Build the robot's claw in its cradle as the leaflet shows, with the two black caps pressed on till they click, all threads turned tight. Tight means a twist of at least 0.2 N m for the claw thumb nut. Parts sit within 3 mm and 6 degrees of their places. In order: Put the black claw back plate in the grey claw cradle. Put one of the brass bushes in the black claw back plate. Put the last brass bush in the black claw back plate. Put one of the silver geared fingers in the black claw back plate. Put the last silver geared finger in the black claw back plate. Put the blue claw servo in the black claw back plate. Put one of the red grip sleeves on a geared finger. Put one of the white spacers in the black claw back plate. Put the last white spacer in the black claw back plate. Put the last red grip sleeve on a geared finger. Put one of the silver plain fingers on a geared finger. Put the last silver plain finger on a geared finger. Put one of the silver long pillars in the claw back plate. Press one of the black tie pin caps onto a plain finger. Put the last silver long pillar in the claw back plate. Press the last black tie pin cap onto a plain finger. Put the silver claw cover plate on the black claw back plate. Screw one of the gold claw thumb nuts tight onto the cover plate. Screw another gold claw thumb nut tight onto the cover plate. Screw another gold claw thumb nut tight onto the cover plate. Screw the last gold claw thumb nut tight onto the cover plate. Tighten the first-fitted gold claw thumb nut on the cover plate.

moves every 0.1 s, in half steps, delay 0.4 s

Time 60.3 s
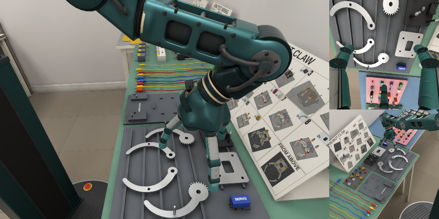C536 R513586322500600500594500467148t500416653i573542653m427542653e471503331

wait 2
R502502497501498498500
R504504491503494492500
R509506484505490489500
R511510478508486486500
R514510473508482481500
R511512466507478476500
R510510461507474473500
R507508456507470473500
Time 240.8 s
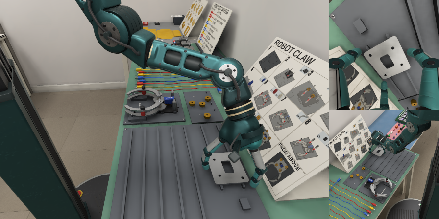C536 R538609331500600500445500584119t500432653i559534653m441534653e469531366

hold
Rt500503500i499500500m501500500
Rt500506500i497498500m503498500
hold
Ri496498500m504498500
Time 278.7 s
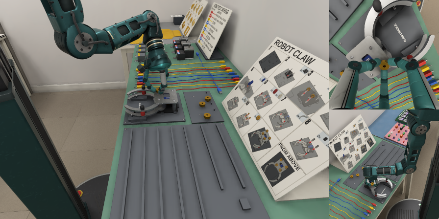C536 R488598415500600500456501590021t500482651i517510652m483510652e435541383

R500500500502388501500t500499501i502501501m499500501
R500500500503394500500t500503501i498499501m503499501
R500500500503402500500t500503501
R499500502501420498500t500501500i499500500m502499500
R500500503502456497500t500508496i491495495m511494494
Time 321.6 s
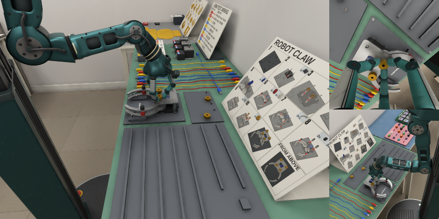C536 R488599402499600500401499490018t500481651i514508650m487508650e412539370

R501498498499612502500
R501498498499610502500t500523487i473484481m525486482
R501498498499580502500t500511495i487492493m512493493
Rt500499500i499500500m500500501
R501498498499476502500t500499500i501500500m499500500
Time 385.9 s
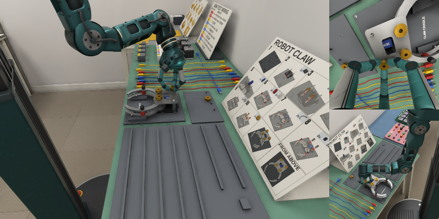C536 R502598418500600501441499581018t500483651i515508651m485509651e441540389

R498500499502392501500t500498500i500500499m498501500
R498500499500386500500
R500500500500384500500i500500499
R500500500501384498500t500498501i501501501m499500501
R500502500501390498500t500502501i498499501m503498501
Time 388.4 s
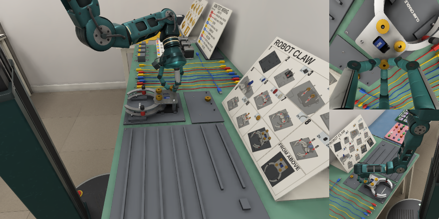C536 R502598418500600500461500592022t500481651i517510652m483510652e445539391

R500500500501390498500t500502502i499499502m499500501
R500500500503398500500t500502501
R500500500504428498500t500503498i495497497m506496497
R499500502504468498500t500512493i484491490m518490490
R499500502500520500500t500517491i479488486m524486486
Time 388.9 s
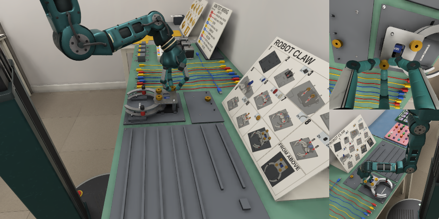C536 R502598418499600499401499514024t500480651i517510651m482511652e433541381

R499498502500566500500t500517491i479488486m523487485
R499498502500596500500t500519489i477486484m525485483
R499498502500608500500t500519490
R502498501500614500500
R502498501500616500500t500519490i477486484
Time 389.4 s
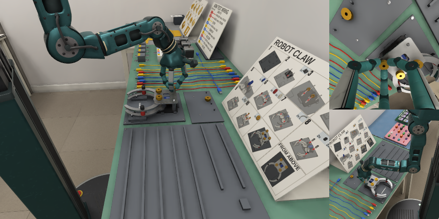C536 R502598418500600500405500470019t500482651i515508651m484509651e429541378

R502498501500616500500t500511495i486492492m515491492
R502498501499614502500t500501500i499499500m502499500
R502496501499594502500t500499500i501500500m499500500
R502498501499550502500t500498500i501501500m499501500
R502500501499516502500t500498499i501500499m499501499
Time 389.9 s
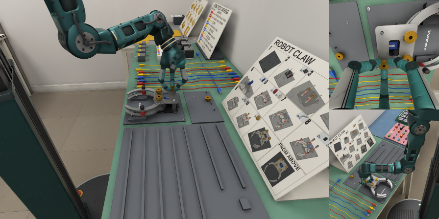C536 R502598418500600501421499561018t500483651i514508651m484509651e438541385

R500498500
hold
R500500500500480500500
R500502500500436500500t500501500
R498502499500400500500
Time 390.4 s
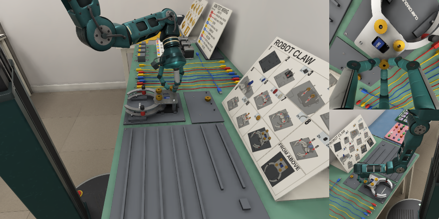C536 R502598419501600500472500596024t500480651i517510651m483510652e446538393

R498500499500386500500i499499499
R498498499500386500500
R498500499501386498500
R500500500501390498500t500496502i504502502m502499501
R500500500501394498500
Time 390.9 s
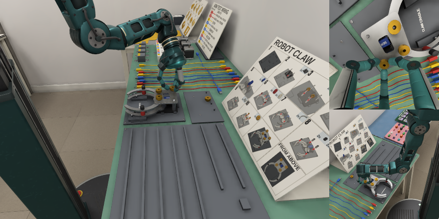C536 R502598419500600500437500577024t500480651i518510651m482510651e441540388

R501500498501408498500
R501502498501444498500t500514495i484491493m515492492
R501502498500488500500t500526486i469482479m529483479
R500502497499540502500t500531480i463479469m536479468
R500500497499580502500t500524485i469482476m532482474
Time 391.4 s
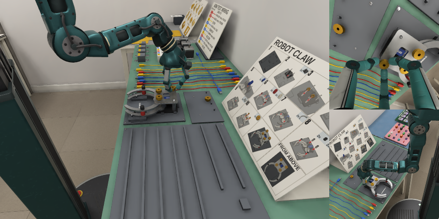C536 R502598419499600500401499487027t500477652i520511652m483510652e430541379

R500500497500602500500t500518490i476486484m526485482
R500500497498610499500t500519489i474485482m527484480
R500498500498614499500t500522487i471484479m530483477
R500498500499616502500t500523486i470483477m531482475
R501500498499616502500
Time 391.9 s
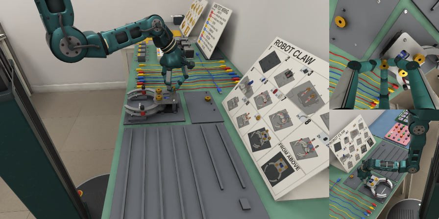C536 R502598419499600500400499491017t500483650i515509650m485508651e431541379

R501498498499612502500t500520489i474485482m527484480
R501498498497576500500t500508496i488493494m512493493
Rt500499500i499500500m500500501
R501500498500468500500t500499500i501500500m499500500
R500500497502418501500t500499500m499501500
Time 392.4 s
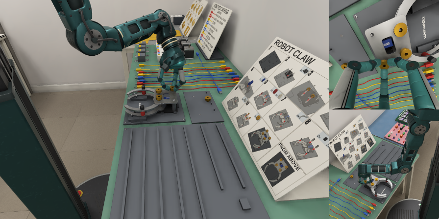C536 R502598418499600501441499581017t500483650i515509650m485508651e442540389

R498500499502392501500
R498500499500384500500t500499500
R498500499501382498500
R500500500503384500500t500497502i502501501m499501500
R500500500503390500500t500500502i499499502m499501501
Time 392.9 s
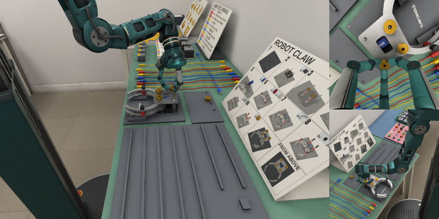C536 R502598418499600500447500585022t500481650i518510651m483510652e443539390

R500500500503396500500t500496502
R502498501502420497500t500499500i501500500
R502498501502460497500t500513495i485492492m517490492
R500500503501510498500t500526487i473484481m530483480
R499500502502558501500t500529483i468481474m535480472
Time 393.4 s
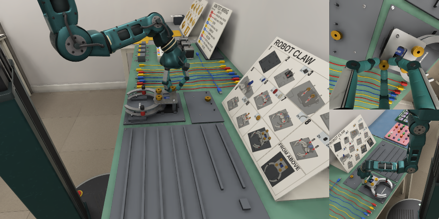C536 R502598418498600499400498498026t500479652i518510652m481511652e431541380

R499500502502590501500t500522488i474485482m528484480
R500500503500606500500t500520489i476486483m526485482
R502498501498614499500
R502498501498616499500t500519490i477487485m525486483
R502500501498616499500t500518490i478487485m525486484
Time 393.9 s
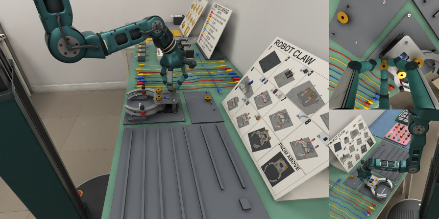C536 R502598418499600500402499480018t500482651i514508650m484509651e430541379

R502498501499616502500t500518491i479488486
R503498500499602502500t500512495i485492492m516491491
R503498500499560502500t500503499i496498498m504498498
R503498500499506502500t500499500i501500500m499500500
R503500500500448500500t500499500m499501500
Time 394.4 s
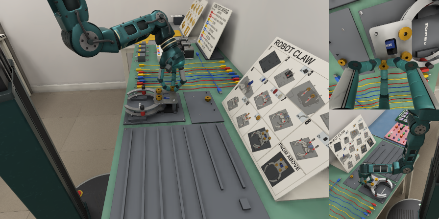C536 R502599418500600501431500572018t500482651i514508650m484509651e440540387

R501500498500406500500t500498500i501500500m499501500
R500500497500388500500t500498499i500500499m498501500
R500500500500386500500
R500500500500386500500
R500500500503386500500t500501502i502501502m502499501
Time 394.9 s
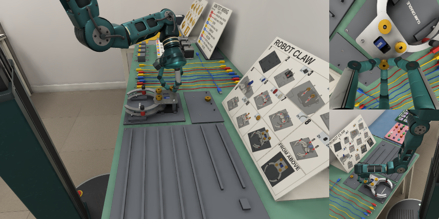C536 R502598418500600500456500590022t500481652i517510651m483510652e444539391

R498500499503392500500i503502502m503498501
R500500497503402500500t500502501
R501500498501438498500t500503498i495497498m505497497
R502500501501474498500t500512494i483490492m516491491
R500500500t500518490i475485484m525486483
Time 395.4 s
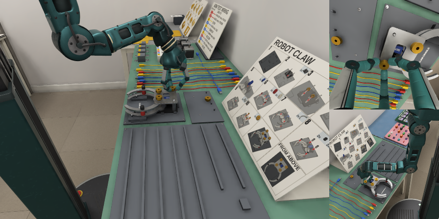C536 R502598418499600499400499508025t500479651i518510651m481511652e432541381

Rt500515492i480489487m522487485
R500498500500506500500t500510495i486492492m517490490
R498498499500538500500t500511495i486492492
R498498499500574500500i485491491m518489489
R500500500500598500500t500512494
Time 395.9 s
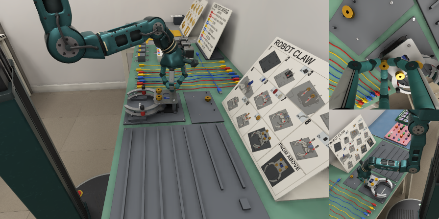C536 R502598418500600500408499461019t500483651i515508651m484509652e429541378

R500500500500610500500t500515493i482490489m521488487
R500498500500614500500t500516492i479488487m523486485
R503498500500614500500t500518490i477487484m525485482
R502498501499616502500i477487485m525485483
R502498501499614502500t500516491i478488486m524486484
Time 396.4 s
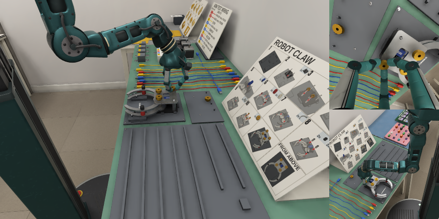C536 R502599418499600500400499505019t500482651i514508650m484509652e431541380

R503498500499584502500t500508497i489494495m512493494
R503498500500540500500t500499500i499500500m500500501
R503498500500482500500i501500500m499501500
R501500498500426500500t500498500m499501500
R501502498502394501500t500498500i501500499m498501499
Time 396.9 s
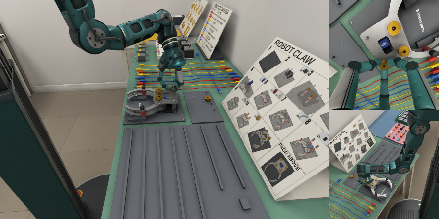C536 R502599418500600501454499589018t500483650i515508650m484509651e444539391

R498502499502386501500
R500500500501386498500
R500500500501384498500t500498501i502501501m499501500
R500500500501390498500t500502502i499499502m503498501
R500500500504398498500m503498501
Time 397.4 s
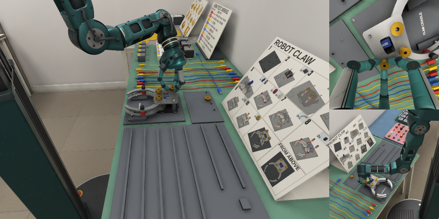C536 R502598418499600500432499574024t500480651i517510651m482510652e441540388

R500500500504414498500t500503500
R500500500501450498500t500502498i497498498m504498498
R499500502501492498500t500506496i492496495m509495495
R499500502502542501500
R499498502502580501500i492496496m509495495
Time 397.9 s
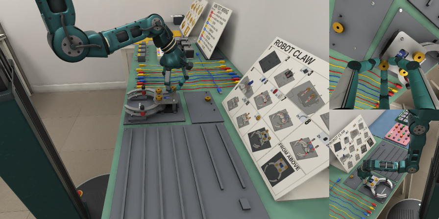C536 R502598418499600500401499483024t500480653i518510653m482511653e430541379

R499498502500600500500t500510495i488493493m514492492
R499498502500608500500t500514493i482490489m519489488
R502498501500614500500t500517491i479488486m522487485
R502498501500616500500t500519490i477487484m525486483
R502496501500616500500
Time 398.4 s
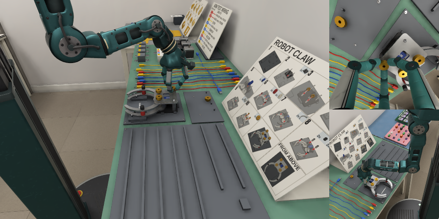C536 R502599418499600500400499490020t500482651i515509651m483510652e430541379

R502496501499612502500t500516492i480488487m522487486
R502496501499576502500t500507497i491495495m510494495
R503496500t500499500i500500501m499500500
R503498500502470501500t500499500i501500500
R503498500502418501500t500498500i501500500m499501500
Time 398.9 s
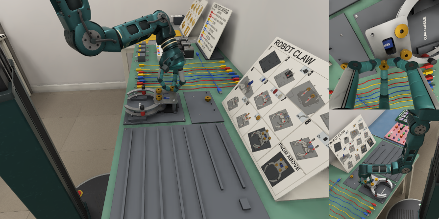C536 R502599418500600501440499580018t500483651i514508650m484509651e441540388

R500500500500390500500t500498500i500500499m498501500
R498500499500386500500
R498500499501386498500i499500499
R500500500501386498500t500499501i501500501m500500501
R500500500501390498500t500502501i498499501m503498500
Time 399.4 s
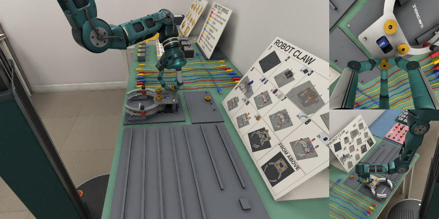C536 R502598418499600501445499584023t500481651i518510652m483510652e443539390

R500500500503398500500m503498500
R500500500504422498500t500505498i493496497m508495497
R500500500504458498500t500513494i483490490m518490490
R499500502500504500500t500514493i482490489m519489488
R499500502500552500500t500510495i486492492m515491491
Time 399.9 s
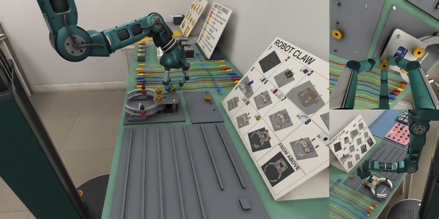C536 R502598418499600499400499496025t500479652i518510652m482511652e431541380

R499500502500584500500t500508496i489494494m513493493
R499500502502602501500t500510495i487492492m514492492
R499500502500612500500t500513494i484491490m517490490
R502500501499616502500t500515492i481489488m520488488
R502498501499616502500t500512494i484491491m517490491
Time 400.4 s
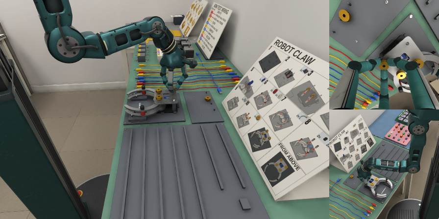C536 R502599418500600500403500476019t500482651i515508651m484509651e429541378

R502498501499616502500t500504498i495497497m506497497
R502498501499606502500t500499500i501500500m499500500
R502498501499568502500t500498500i501501500m499501500
R502498501499526502500t500498500i501501500m498501500
R500500500t500498500
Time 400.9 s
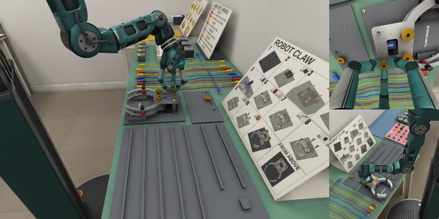C536 R502599418500600501427499568018t500483651i515508651m484509651e439540387

Ri500500499
hold
hold
hold
R499502502
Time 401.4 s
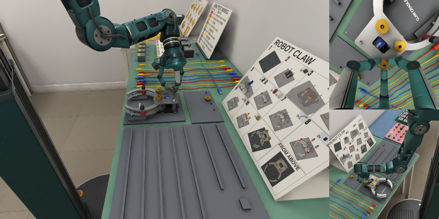C536 R502598418500600501469500595025t500480651i518510652m482510652e446539392

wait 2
Rt500499501i501501501m499501500
Rt500498501i502501501m498501500
R500500500500476500500t500498501i503502502m498501501
R500500500500432500500i502501501
R498500499500400500500t500499500
R498500499501386498500t500499500
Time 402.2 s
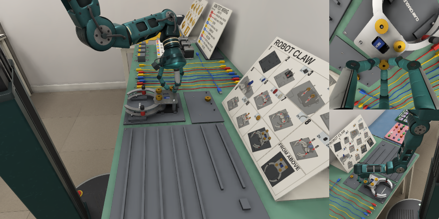C536 R502599419500600500469499595026t500479651i518510651m481511652e446538392

R498500499501384498500
R500500497501386498500i501500500
R501500498501390498500t500505500i496498500m505497500
R500500500501396498500
R500500500501412498500i496497500
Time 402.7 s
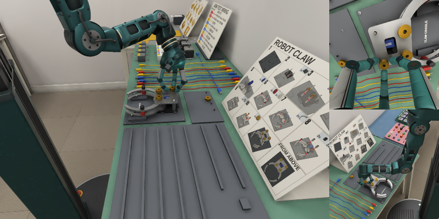C536 R502599419499600500419499559031t500476652i520512652m479512653e438540386

R501500498501446498500t500503499i495497498m505497498
R501500498501490498500t500509495i488493493m512493493
R501500498500540500500t500514493i482490489m519489488
R500500500500576500500t500512494i485491491m517490490
R500498500500598500500t500514494i483490491m518489489
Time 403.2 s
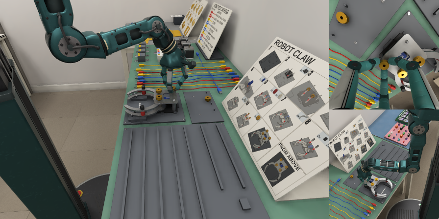C536 R502599419499600500405499468023t500480653i517510653m483510653e429541378

R500498500500608500500t500515492i481489488m520488487
R502498501500614500500
R502498501500614500500i482490489
R502498501498616499500
R502498501499614502500t500513494i483490490m519489489
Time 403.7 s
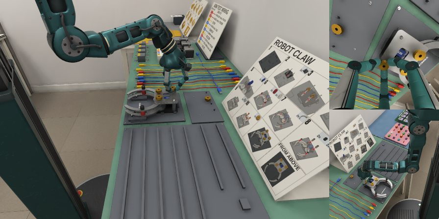C536 R502599418499600500400499506019t500482651i515509651m485509652e431541380

R501496498499580502500t500506498i492495496m509495496
R501496498499534502500t500499500i500500501m499500500
R501498498500474500500i501500500
R501500498502422501500t500498499i501500499m499501499
R498500499502394501500t500498500i501500499m498501500
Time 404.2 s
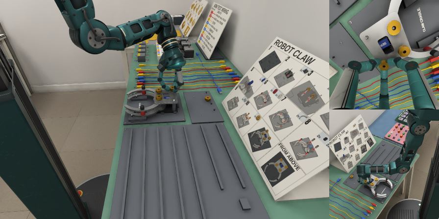C536 R502599418500600500455500589018t500482651i515509651m485509651e444539391

R498500499500386500500t500498500
R500500500501384498500t500499500
R500500500501384498500t500498502i501500501
R500500500501390498500t500502501i498499501m499500500
R500500500503398500500t500503501
